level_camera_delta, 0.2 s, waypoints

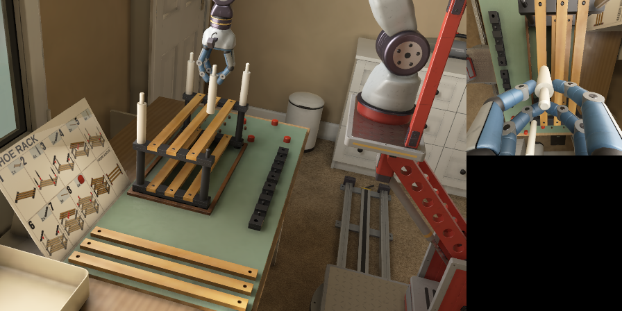R 3 503 1368, 0 100 1, -97 0 25, 20, tips 19 -17 147, 18 18 147, -18 7 143, -18 -6 143. Base. Camera 855, 5 49 87, 99 -11 0

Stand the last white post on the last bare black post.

R501497446499500500485t500509497i500487496m500498499r500502499
